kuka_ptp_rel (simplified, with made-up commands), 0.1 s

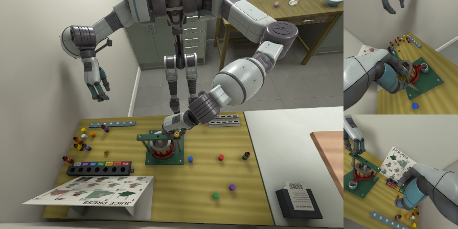R joints 41 68 -16 131 60 -89 43, 538 -351 368, 3 0 -100, 100 0 3, 41, tips 21 27 153, 34 89 154, 9 88 155. L joints 91 30 -89 81 113 -60 -48, 711 -14 240, 0 -1 -100, 3 100 -1, 20, tips 24 -36 153, 35 -75 155, 9 -78 154. Torso joints 571. Base. Camera 1045 54 899, -55 -12 -82, -2 99 -13

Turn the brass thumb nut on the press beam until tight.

R: GRIP(40.6)
L: PTP_REL {A1 0.48, A2 0.90, A3 -0.79, A4 1.95, A5 -2.21, A6 2.73, A7 5.23}
